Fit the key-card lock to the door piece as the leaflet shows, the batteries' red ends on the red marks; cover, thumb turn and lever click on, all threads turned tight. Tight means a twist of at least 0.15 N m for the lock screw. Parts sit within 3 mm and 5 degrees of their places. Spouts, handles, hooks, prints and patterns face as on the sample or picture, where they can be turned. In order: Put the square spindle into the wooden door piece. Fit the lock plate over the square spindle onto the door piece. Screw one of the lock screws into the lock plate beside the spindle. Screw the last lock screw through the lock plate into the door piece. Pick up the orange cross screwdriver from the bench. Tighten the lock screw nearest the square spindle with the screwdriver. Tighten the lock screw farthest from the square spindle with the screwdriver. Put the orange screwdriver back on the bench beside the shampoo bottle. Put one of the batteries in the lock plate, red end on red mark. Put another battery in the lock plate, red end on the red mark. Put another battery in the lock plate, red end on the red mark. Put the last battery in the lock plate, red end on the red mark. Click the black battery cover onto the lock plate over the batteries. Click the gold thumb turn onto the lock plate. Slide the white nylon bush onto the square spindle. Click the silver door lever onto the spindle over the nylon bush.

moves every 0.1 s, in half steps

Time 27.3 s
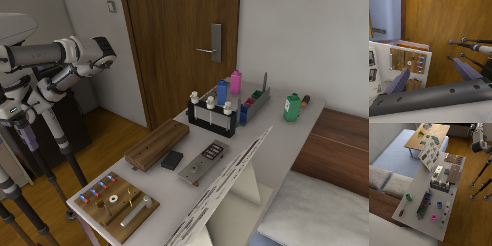C536 R381597368498600496403500525110e425564446

hold
B497503500
B491511500
B483521500
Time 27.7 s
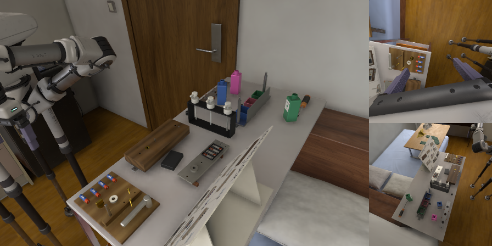C536 R380598369498600496403499525110e424564447

B477528500
B477529500
B482522500
B491511500
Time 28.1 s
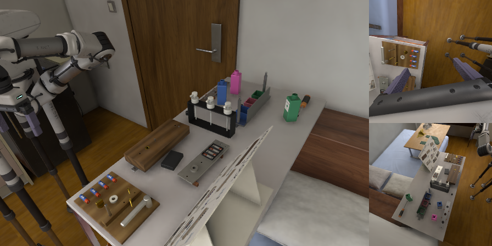C536 R376597384499600496403500525110e420564461

hold
hold
hold
hold
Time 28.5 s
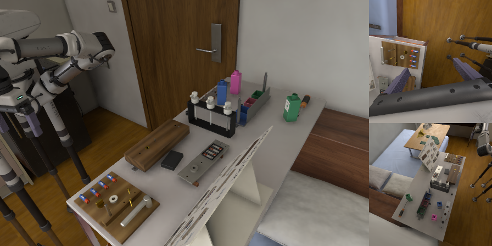C536 R376598383498600496403500525110e420564461

hold
hold
R513484493494490499500
R530472485488478501460
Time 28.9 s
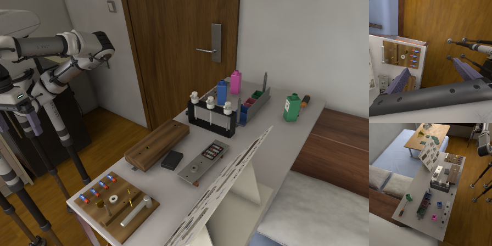C536 R377597383499600495403500524110e419564462

R562474466480462500460
R589490451474450499460
R608498443468442499500e507526527
R612498443466440497460e517540516
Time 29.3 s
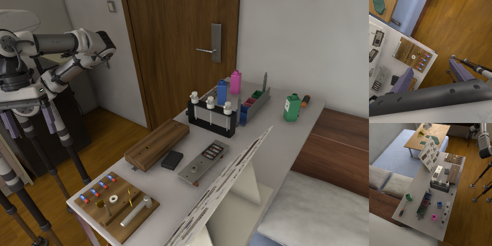C536 R392593374503598479400501492090e419565467

R614498443469440493460e513530507
R614498443469438489460e513526493
R610502447471438485460e509516491
R605512452472440481471e507510489
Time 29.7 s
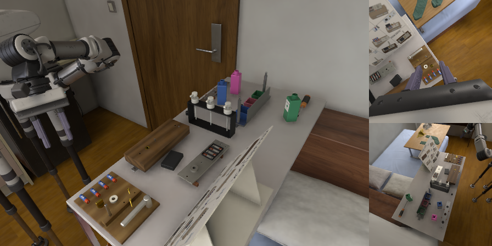C536 R417593362524590463415501448036e422571467

R595530459474442479500e514524483
R578550466476446481500e516530482
R553572475480454484500e514528485
R533582487485466486500
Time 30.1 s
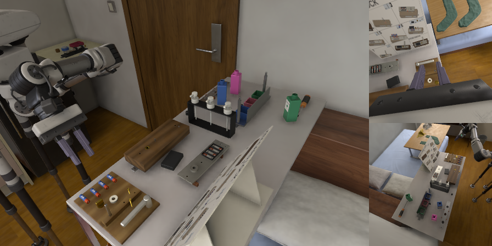C536 R431604356547580463438500422029e424575464

R513578495493482491500
R504568498498492496500
R500560498
R498558500
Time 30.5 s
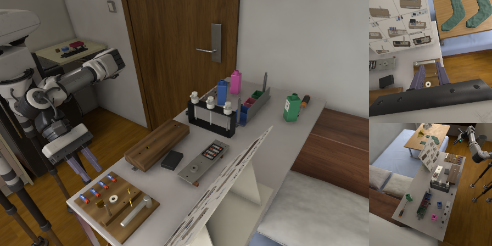C536 R432616355551578464443500418029e426580463

R500558500
R500558500
R500558500
R498558500
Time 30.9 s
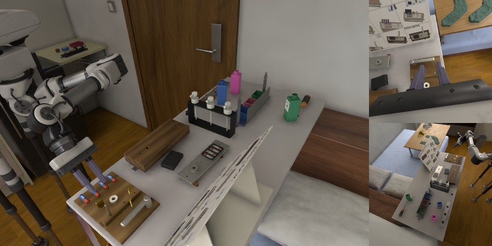C536 R432628355551578464442500418029e427585463

R500558500
R500556500
R500554500
R500548500
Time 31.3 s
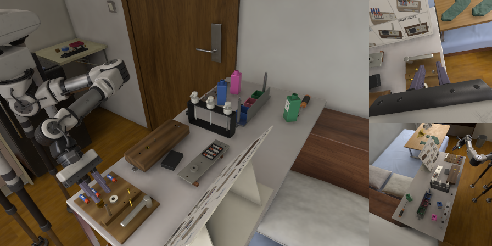C536 R432641355551578464442500418029e428590463

R500532500
hold
hold
hold
hold
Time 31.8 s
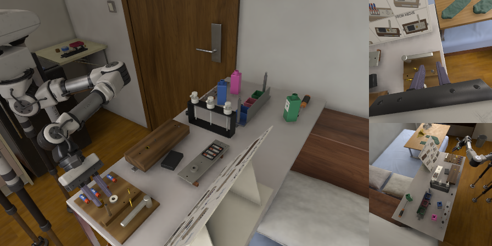C536 R432643355551578464442500418029e429592463

R500518500500506498500
R498536500500510498500
R498546502500508500500
R498540500
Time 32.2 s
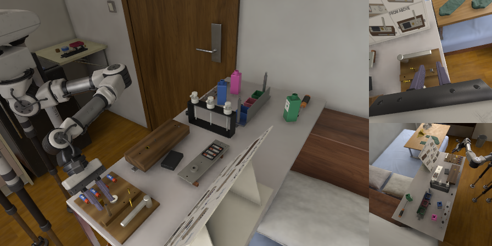C536 R432650355550578462439500421029e429596464

R500538500500502500500
R500532500
R500522500
hold
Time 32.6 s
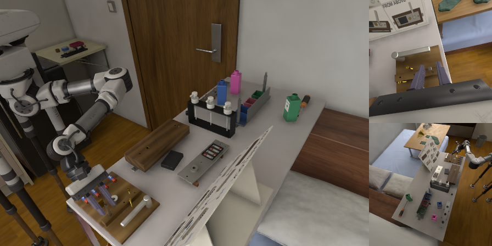C536 R431655355550578461438500422029e429599464

hold
R500498500500500500472
R500500500
hold
hold
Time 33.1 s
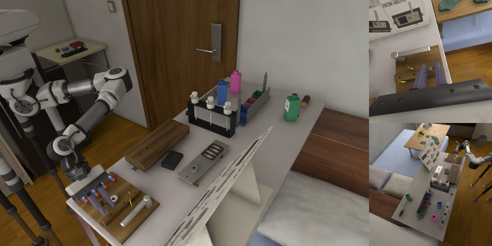C536 R431655355550578461438500422013e429599464

hold
hold
hold
hold
R500472502
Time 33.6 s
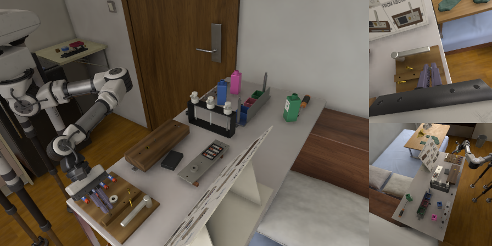C536 R431655355549578461438500422006e429599464

R501442506
R507418527
R517420554
R528444585
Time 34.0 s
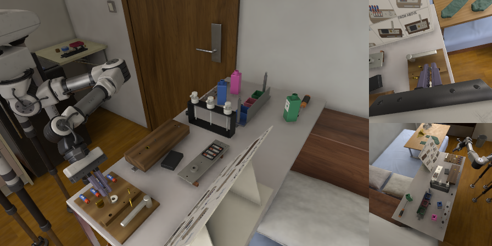C536 R434640362550578461438500422006e427593471

R536476606e456492622
R539496616e443502631
R538500618
R536500618
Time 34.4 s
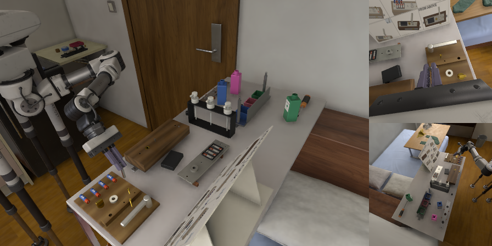C536 R441639385549578461438500422006e417592495

R536500618
R537500616
R537500616
R537502616500502500500
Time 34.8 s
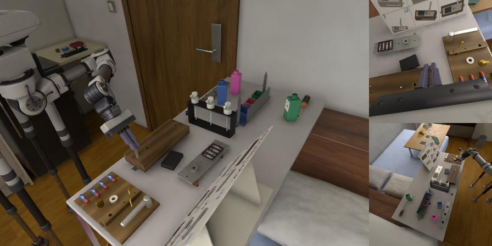C536 R449639408549577461438500422006e400597517

R535504612
R527512589
R518520560e455512526
R509518527
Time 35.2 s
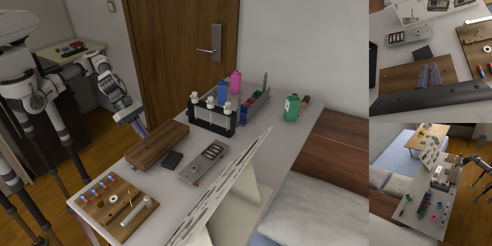C536 R454641424549577460437499422006e385601528

R505508509
hold
R500500500
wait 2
R498502502
R496506504
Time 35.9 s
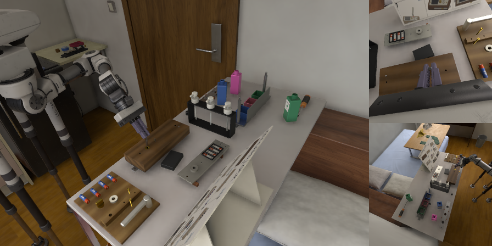C536 R454642424549577460437500422006e384601528

R496510504
R498514502
R500520500
R500524498
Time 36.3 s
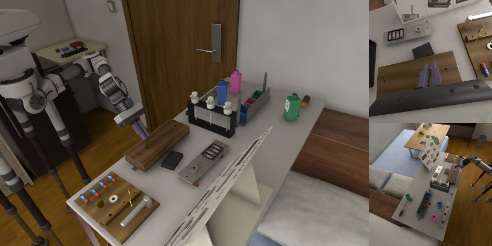C536 R453644425549577460437500422006e383603529

R500528498
R500528500502498500500
R500530500
R498526500500500500500
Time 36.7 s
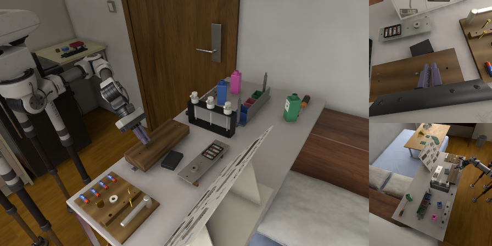C536 R453650425549578461438500422006e384606528

R500516500
R500506500
hold
hold
R500506500502500502516
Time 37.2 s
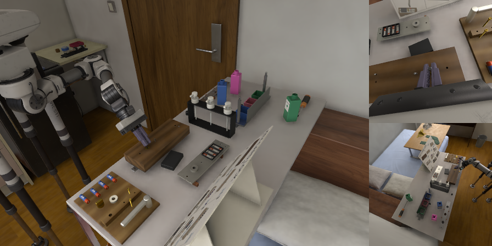C536 R453652425550577460438500422006e383607529

hold
hold
hold
hold
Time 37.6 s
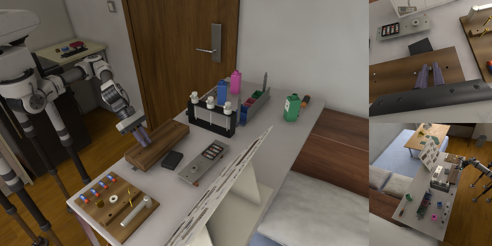C536 R453652425549578461438500422020e384607529

R502500500500500500500
R502484502500496500500
R504460502502490504500
R516440500505476511500
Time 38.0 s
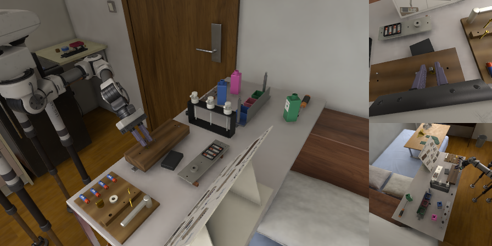C536 R454651425550578462439500421022e384605528

R538432498508460517500
R561440492508448523540
R579462490507440527540
R592484485507434529540
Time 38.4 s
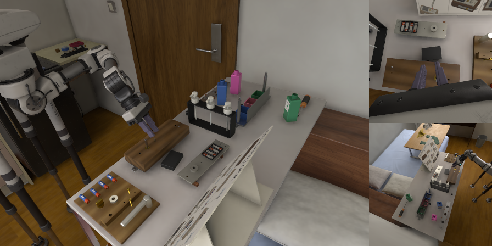C536 R465638424546587483469498405029e400591516

R602498484507434529540
R604502480503434528540
R607504479497434528529
R603506478493434527500
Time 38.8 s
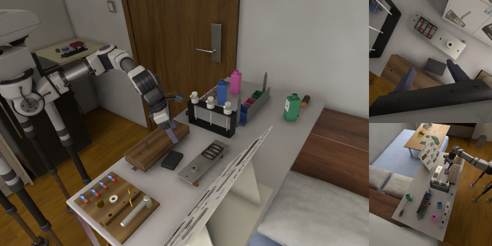C536 R485637420530595503515499401086e417586493

R601510478491434527500
R589524479489436527500
R576542480487438525500
R558568486488444521500
